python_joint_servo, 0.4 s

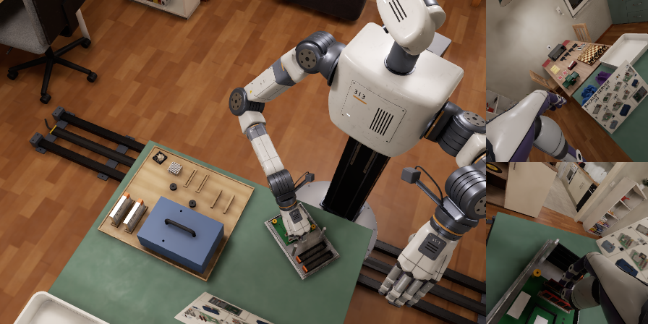R joints 16 33 -58 111 40 -52 -12, 354 -14 49, -2 6 -100, 37 93 5, 0, tips 14 40 124, 23 53 126, 5 54 125, -10 43 56, -22 41 51. L joints 109 54 -66 104 82 -102 47, 522 259 603, 0 0 -100, -100 0 0, 96, tips 15 12 123, 21 -106 124, 4 -106 125, -13 -107 122, -28 -104 102. Torso joints 782. Base. Camera 954 171 1487, -42 -30 -86, -62 79 3
right.servo_j([0.271, 0.578, -1.004, 1.940, 0.704, -0.906, -0.212])
right.gripper.move(0.000)
right.move_thumb(0.014, 0.040, 0.124)
right.move_index(0.023, 0.053, 0.126)
right.move_middle(0.005, 0.054, 0.125)
right.move_ring(-0.010, 0.043, 0.056)
right.move_little(-0.022, 0.041, 0.051)
left.servo_j([1.902, 0.940, -1.148, 1.807, 1.428, -1.773, 0.814])
left.gripper.move(0.096)
left.move_thumb(0.015, 0.012, 0.123)
left.move_index(0.021, -0.106, 0.124)
left.move_middle(0.004, -0.106, 0.125)
left.move_ring(-0.013, -0.107, 0.122)
left.move_little(-0.028, -0.104, 0.102)
torso.move(0.782)
base.move(0.000, 0.000, 0.000)

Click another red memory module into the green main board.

right.servo_j([0.263, 0.579, -1.010, 1.917, 0.700, -0.887, -0.226])
right.move_thumb(0.016, 0.064, 0.113)
right.move_index(0.020, 0.039, 0.120)
right.move_middle(0.005, 0.043, 0.118)
right.move_little(-0.021, 0.041, 0.052)
left.servo_j([1.901, 0.937, -1.149, 1.802, 1.426, -1.772, 0.811])
